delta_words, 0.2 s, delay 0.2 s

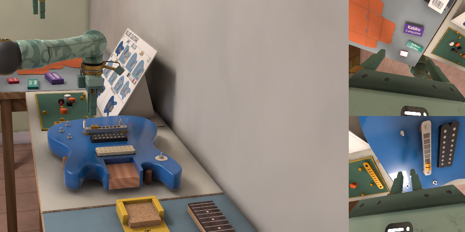R -225 518 1444, 0 100 0, 33 0 -95, 21. L -565 335 2123, 0 100 0, 47 0 -88, 110. Base. Camera 627, 2 34 94, 100 -7 0

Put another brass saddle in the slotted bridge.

R left 52 down 14 away 99 ccw 2 L right 0 B500500500
